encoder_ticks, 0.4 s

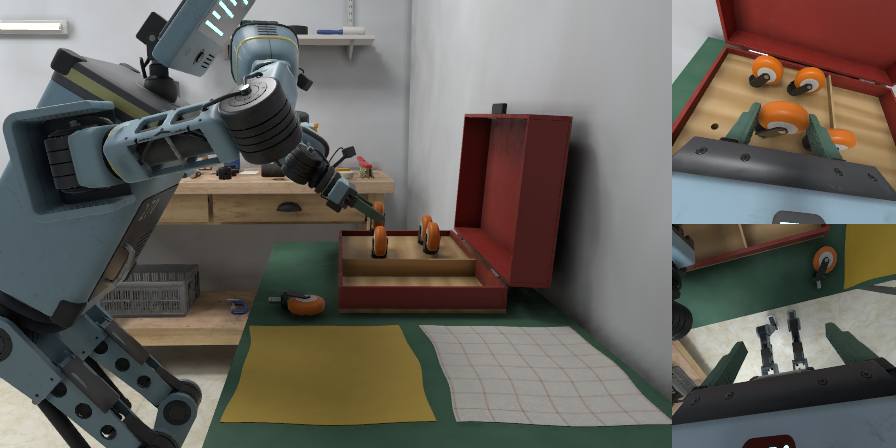R joints 130 25 -59 119 -64 115 -78, 352 -98 1073, 0 0 -100, 0 -100 0, 110. L joints 128 28 -104 118 32 -81 99, 591 79 921, 83 -2 -55, -3 -100 0, 63. Torso joints 343. Base. Camera 471 -1185 1150, 2 98 -19, 100 -2 0
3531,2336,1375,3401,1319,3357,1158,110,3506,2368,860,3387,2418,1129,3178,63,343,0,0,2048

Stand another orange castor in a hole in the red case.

3532,2336,1375,3402,1319,3358,1158,110,3501,2369,859,3386,2413,1129,3179,52,343,0,0,2048
